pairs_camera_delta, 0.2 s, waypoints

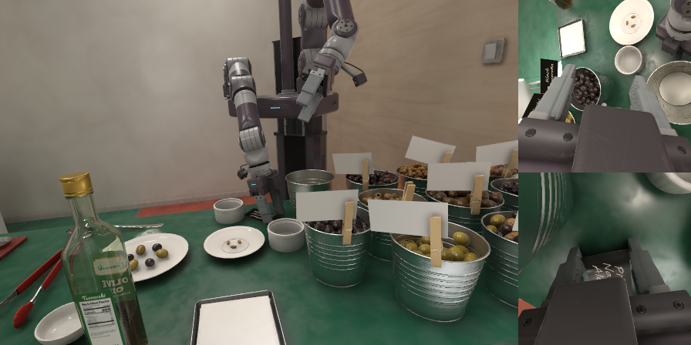R 42 122 822, 27 95 14, -56 28 -78, 55. L 108 -152 676, -47 87 -17, 18 28 94, 67. Camera 376, -7 -95 -29

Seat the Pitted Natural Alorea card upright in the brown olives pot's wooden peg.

R: position x=-2 y=-15 z=-3 grip=-2 | L: position x=+0 y=+0 z=+0
